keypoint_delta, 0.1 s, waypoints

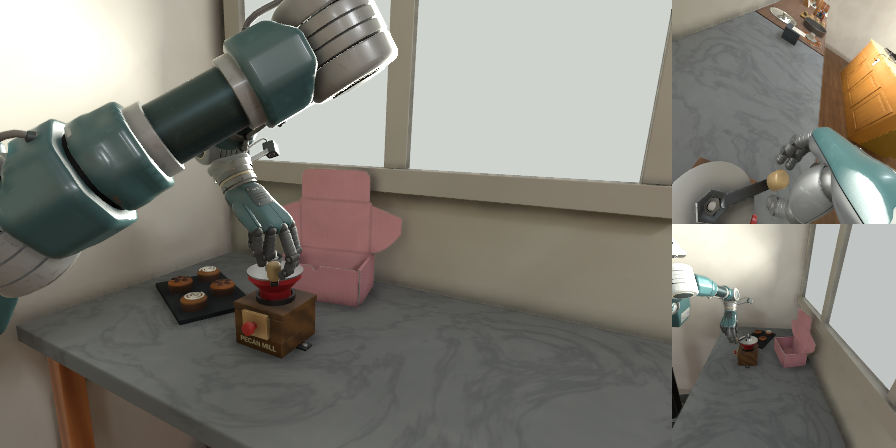R -101 217 634, -1 99 15, 80 10 -59, 39, tips 15 20 125, 24 74 126, 6 75 125, -10 41 60, -22 40 54. Base. Camera 398, 0 23 97, 100 -1 0

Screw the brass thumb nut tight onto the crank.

R500497501497500501504501495t500499500i500501500m500499500r500500502l500499504 B500500500
